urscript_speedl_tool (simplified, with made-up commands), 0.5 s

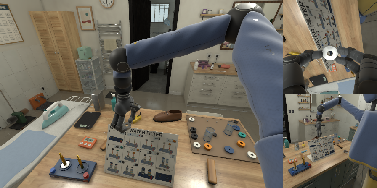R -79 491 499, 0 100 0, -54 0 -84, 37, tips 0 -31 159, 15 29 161, -15 27 160. Base. Camera 830, 0 51 86, 100 0 0

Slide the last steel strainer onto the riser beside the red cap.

speedl(in_tool([-0.211, 0.192, 0.089, 0.00, 0.00, 0.00]), a=5)
rq_move(218)
set_thumb([0.000, 0.000, 0.000])
set_index([0.000, 0.000, 0.000])
set_middle([0.000, 0.000, 0.000])
set_base([0.000, 0.000, 0.000])
